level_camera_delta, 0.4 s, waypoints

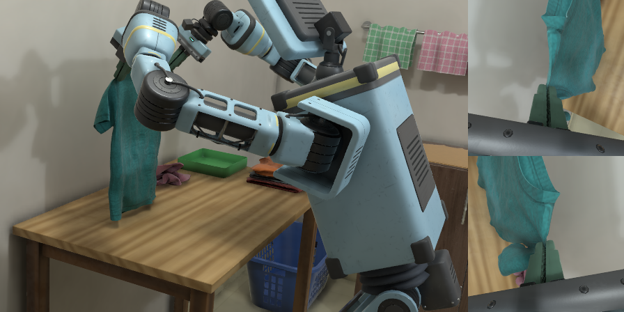R -171 244 1860, -64 77 -2, -73 -60 34, 3. L -275 243 1620, -41 77 49, 74 59 -32, 2. Base. Camera 1461, 2 26 97, 100 -8 0

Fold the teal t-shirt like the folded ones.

R499439505503497512503 L499440503507502509499 B500500500
